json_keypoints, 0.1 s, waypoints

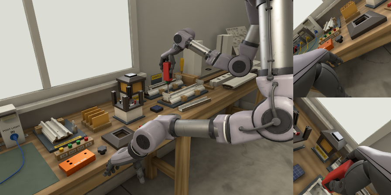R 511 -258 957, 2 -8 -100, 100 -3 2, 35, tips 26 22 124, 23 73 126, 5 71 125, -12 65 120, -32 67 110. L 357 355 745, 0 0 -100, -100 0 0, 96, tips 15 12 123, 26 -105 124, 5 -106 125, -16 -106 122, -40 -102 103. Base. Camera -19 795 1264, 50 -78 -37, -85 -53 -4
{"right": {"points": [508.8, -248.7, 1076.1, 483.9, -257.6, 955.9, 538.5, -259.3, 957.1], "thumb": [26.4, 22.3, 123.8], "index": [22.8, 73.2, 125.5], "middle": [5.0, 70.7, 124.7], "ring": [-12.4, 64.7, 120.1], "little": [-32.2, 67.0, 109.8]}, "left": {"points": [357.0, 355.0, 865.2, 299.0, 355.0, 745.2, 415.0, 355.1, 745.3], "thumb": [15.0, 12.0, 123.1], "index": [25.9, -105.4, 124.4], "middle": [5.0, -106.2, 125.3], "ring": [-16.1, -106.3, 121.7], "little": [-39.7, -102.0, 103.2]}, "base": [0.0, 0.0, 0.000]}

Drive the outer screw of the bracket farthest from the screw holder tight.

{"right": {"points": [507.0, -248.5, 1069.5, 489.1, -257.9, 949.6, 527.9, -259.0, 950.2], "thumb": [24.7, 52.0, 114.8], "index": [20.9, 52.5, 119.8], "middle": [5.0, 64.5, 122.6], "ring": [-12.4, 60.5, 118.8], "little": [-31.9, 66.9, 109.8]}, "left": {"points": [356.2, 355.1, 865.9, 298.3, 355.1, 745.8, 414.3, 355.1, 745.9]}, "base": [0.2, 0.4, 0.001]}
